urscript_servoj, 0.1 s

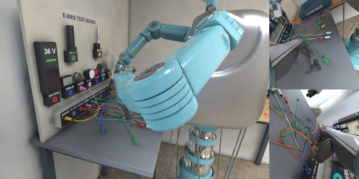R joints 110 23 -144 85 -2 16 72, 545 -110 122, 29 0 -96, 0 100 0, 1, tips 19 35 106, 19 58 107, 7 45 63. L joints 48 64 -71 127 68 -56 -2, 313 192 87, -20 10 -97, -44 88 18, 11, tips 18 -28 107, 17 -66 108, 6 -43 74. Torso joints 336. Base. Camera 141 746 429, 27 -91 -30, -95 -30 4
servoj([1.9214, 0.3974, -2.5154, 1.4812, -0.0331, 0.2851, 1.2503]) # right
rq_move(253) # right
set_thumb([0.019, 0.035, 0.106]) # right
set_index([0.019, 0.058, 0.107]) # right
set_middle([0.007, 0.045, 0.063]) # right
servoj([0.8341, 1.1244, -1.2359, 2.2201, 1.1893, -0.9710, -0.0410]) # left
rq_move(225) # left
set_thumb([0.018, -0.028, 0.107]) # left
set_index([0.017, -0.066, 0.108]) # left
set_middle([0.006, -0.043, 0.074]) # left
set_torso([0.336])
set_base([0.000, 0.000, 0.0000])

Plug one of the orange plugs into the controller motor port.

servoj([1.8989, 0.4004, -2.5008, 1.4668, -0.0398, 0.2715, 1.2334]) # right
set_thumb([0.019, 0.044, 0.102]) # right
set_index([0.021, 0.047, 0.100]) # right
servoj([0.8346, 1.1236, -1.2358, 2.2188, 1.1903, -0.9712, -0.0419]) # left
rq_move(224) # left
set_index([0.018, -0.066, 0.107]) # left
set_middle([0.006, -0.043, 0.073]) # left
set_base([0.000, 0.000, 0.0003])
